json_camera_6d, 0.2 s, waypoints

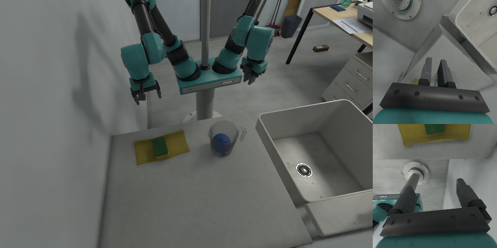R -168 -119 743, 7 60 80, -94 31 -15, 88. L 293 -208 787, 7 59 80, 62 61 -50, 17. Camera 1638, -7 -59 -80
{"right": {"position": [-0.168, -0.119, 0.743], "rotation": [0.337, 0.736, -0.587, -0.938, 0.312, -0.147], "gripper": 0.088}, "left": {"position": [0.293, -0.208, 0.787], "rotation": [0.782, -0.533, 0.322, 0.619, 0.606, -0.499], "gripper": 0.017}}

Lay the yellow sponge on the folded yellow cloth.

{"done": true}
